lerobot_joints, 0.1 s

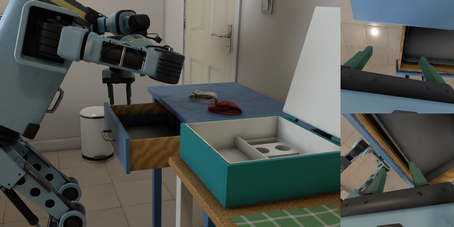R joints 105 15 -89 130 75 -99 49, 300 -20 183, 5 -1 -100, 91 -42 5, 54. L joints 113 56 -80 121 88 -94 56, 444 247 245, 3 -1 -100, -14 -99 0, 110. Torso joints 368. Base. Camera 38 -1456 559, 29 92 -28, 95 -30 1
{"right_j1.pos": 105.1, "right_j2.pos": 14.9, "right_j3.pos": -88.8, "right_j4.pos": 130.1, "right_j5.pos": 75.1, "right_j6.pos": -98.8, "right_j7.pos": 49.0, "right_grip.pos": 49, "left_j1.pos": 113.3, "left_j2.pos": 56.2, "left_j3.pos": -80.3, "left_j4.pos": 121.2, "left_j5.pos": 87.7, "left_j6.pos": -94.3, "left_j7.pos": 56.3, "left_grip.pos": 100, "t1.pos": 368.3, "forward.pos": 0.0, "left.pos": 0.0, "turn_left.pos": 0.0}

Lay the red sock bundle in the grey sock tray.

{"right_j1.pos": 106.5, "right_j2.pos": 20.7, "right_j3.pos": -83.5, "right_j4.pos": 123.9, "right_j5.pos": 79.1, "right_j6.pos": -98.2, "right_j7.pos": 51.2, "right_grip.pos": 49, "left_j1.pos": 113.6, "left_j2.pos": 48.8, "left_j3.pos": -81.0, "left_j4.pos": 114.1, "left_j5.pos": 85.7, "left_j6.pos": -93.6, "left_j7.pos": 53.4, "left_grip.pos": 100, "t1.pos": 368.0, "forward.pos": -0.1, "left.pos": 0.0, "turn_left.pos": 0.0}
